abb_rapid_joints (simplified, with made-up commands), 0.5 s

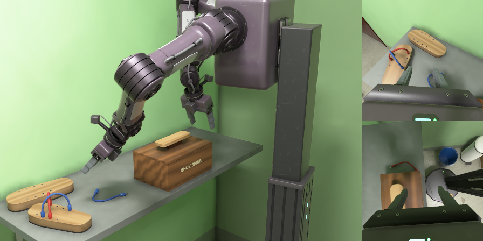R joints 103 -6 -121 119 -72 11 130, 250 -65 217, -7 -37 -93, -98 19 -1, 80. L joints 38 75 -85 116 -2 -51 -79, 466 325 151, 65 17 -74, 25 -97 0, 53. Torso joints 890. Base. Camera -423 1340 729, 45 -84 -31, -88 -48 0
T_ROB_R: MoveAbsJ [102.9,-6.0,-121.4,118.8,-72.1,10.7,130.3], v10, fine, tool0;
T_ROB_R: g_MoveTo 80.0;
T_ROB_L: MoveAbsJ [37.7,74.7,-84.5,115.8,-2.0,-50.8,-79.3], v10, fine, tool0;
T_ROB_L: g_MoveTo 53.5;
Set_torso [889.8];
Set_base [0.0,0.0,0.0];

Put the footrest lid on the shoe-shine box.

T_ROB_R: MoveAbsJ [102.6,-6.2,-121.4,118.7,-72.2,10.7,130.4], v10, fine, tool0;
T_ROB_L: MoveAbsJ [37.6,74.7,-84.6,115.8,-2.0,-50.8,-79.4], v10, fine, tool0;
